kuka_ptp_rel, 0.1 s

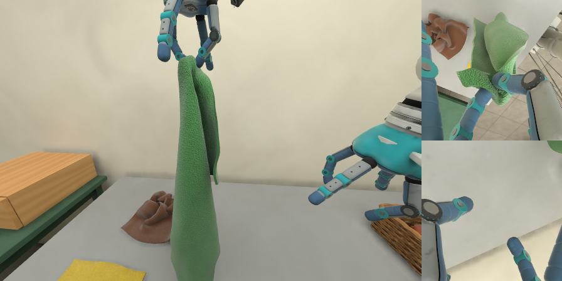R joints 48 58 -50 123 71 -83 43, 404 -208 358, 16 20 -97, 89 40 23, 56, tips 0 -34 123, 96 0 109, 0 35 123, -92 0 112. L joints 105 38 -75 85 110 -96 145, 453 70 574, 0 1 -100, -27 -96 -1, 4, tips 0 10 120, 83 0 119, 0 -7 119, -76 0 121. Torso joints 681. Base. Head 6 20. Camera 169 9 536, 93 9 -34, 10 -99 0

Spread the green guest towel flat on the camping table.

R: PTP_REL {A1 -1.25, A2 -0.30, A3 0.55, A4 1.29, A5 -2.23, A6 0.96, A7 4.39}
R: GRIP(55.7)
R: SET_ring({ring_x -1.7, ring_y 0.0, ring_z -0.7})
L: PTP_REL {A1 0.02, A2 0.03, A3 -0.20, A4 0.06, A5 -0.37, A6 0.26, A7 0.65}
L: GRIP(0.0)
